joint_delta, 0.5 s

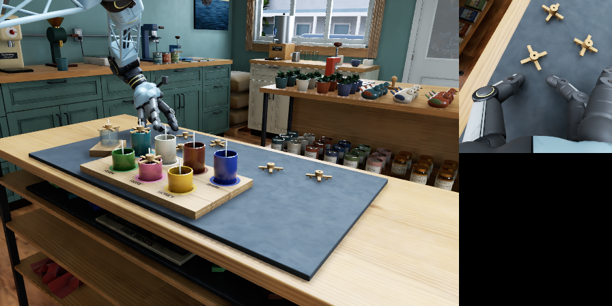R joints -6 73 44 66 100 -86 44, 852 225 45, 16 -61 -78, -95 -31 5, 40, tips 0 -33 176, 30 123 158, 0 31 178, -30 123 159. Torso joints 575. Camera -6 -642 365, 77 54 -32, 58 -81 3

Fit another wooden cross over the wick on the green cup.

R563472561526554541455500t500500500i500501500m500500500r500502498
